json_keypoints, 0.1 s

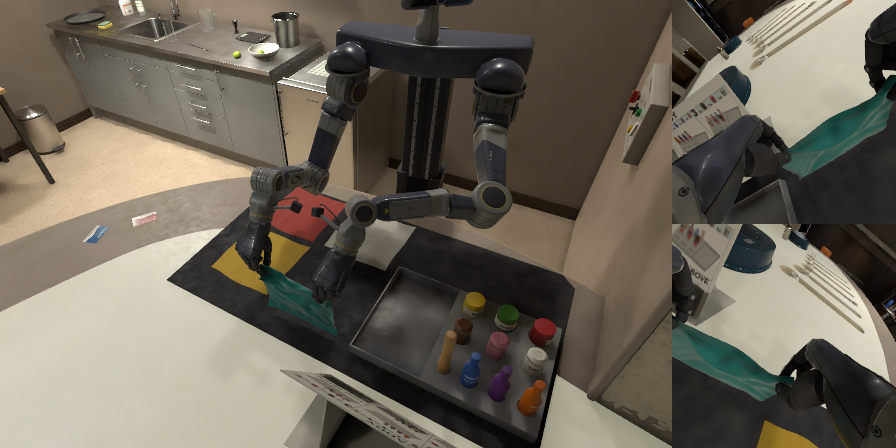R 595 -255 163, 4 12 -99, 99 -13 2, 0, tips 14 40 123, 17 53 123, 7 45 63, -10 43 56, -22 42 51. L 613 -74 162, 0 -11 -99, -99 16 -2, 0, tips 15 -50 123, 15 -65 125, 7 -46 63, -10 -43 56, -22 -42 51. Base. Camera 1193 233 989, -67 -31 -67, -38 92 -4
{"right": {"points": [590.9, -269.6, 281.6, 585.5, -253.6, 162.4, 605.3, -256.3, 162.8], "thumb": [13.8, 39.8, 122.7], "index": [16.7, 52.9, 123.5], "middle": [6.6, 44.9, 63.0], "ring": [-10.5, 43.0, 55.9], "little": [-22.1, 41.5, 51.3]}, "left": {"points": [612.3, -60.6, 281.6, 602.7, -72.6, 162.2, 622.5, -75.9, 162.6], "thumb": [15.4, -50.3, 123.1], "index": [15.0, -64.9, 124.9], "middle": [6.7, -45.6, 63.2], "ring": [-10.1, -43.1, 55.9], "little": [-21.8, -41.7, 50.9]}, "base": [0.0, 0.0, 0.000]}

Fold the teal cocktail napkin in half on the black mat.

{"right": {"thumb": [18.0, 60.0, 114.3], "index": [20.6, 34.0, 114.4], "middle": [6.5, 44.2, 63.8], "ring": [-10.2, 42.8, 56.1], "little": [-21.1, 41.2, 51.9]}, "left": {"points": [612.3, -60.5, 281.6, 602.4, -72.5, 162.2, 622.7, -75.9, 162.6], "thumb": [17.4, -63.2, 117.8], "index": [17.4, -48.1, 119.2], "middle": [6.7, -45.4, 62.8], "ring": [-10.2, -43.4, 55.8], "little": [-21.4, -41.7, 50.8]}, "base": [0.0, 0.1, 0.000]}
